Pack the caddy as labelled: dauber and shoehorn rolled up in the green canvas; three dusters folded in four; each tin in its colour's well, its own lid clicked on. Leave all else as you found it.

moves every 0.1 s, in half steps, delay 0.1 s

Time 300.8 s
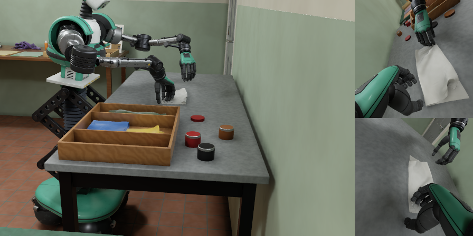C519 R485620667500600500539500592043t515518625i521576625m504576625r487576622l472577609e412561593 L513605729501600500478501598042t515482624i521425625m504424625r487424622l473422609e449569809

R499486488
hold
hold
hold
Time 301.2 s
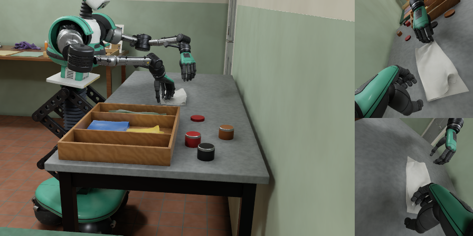C519 R485618665500600500539500592043t515518625i521576625m504576625r487576622l472577609e412560592 L513605729501600500478501598042t515482624i521425625m504424625r487424622l473422609e449569809

hold
Ri500509500
Ri500514500
Ri500508501
Ri500504501
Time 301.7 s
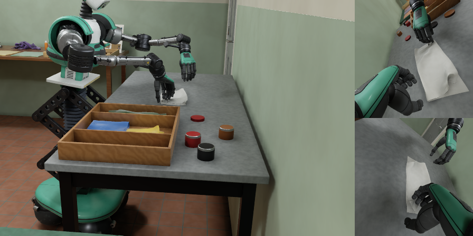C519 R485618665500600500539500592049t515518625i521587626m504576625r487576622l472577609e412560592 L513605729501600500478501598042t515482624i521425625m504424625r487424622l473422609e449569809

Ri500502501
Ri500504500
Ri500504500
Ri500504500
hold
Ri500503500
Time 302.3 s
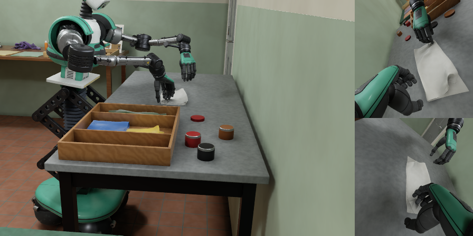C519 R485618665500600500539500592052t515518625i521594626m504576625r487576622l472577609e412560592 L513605729501600500478501598042t515482624i521425625m504424625r487424622l473422609e449569809

Ri500503500
Ri500503500
R499498498i500503500
R497488500500498500500i500503500
R497476502500496500500i500504499
R497466510500490500500i500505499
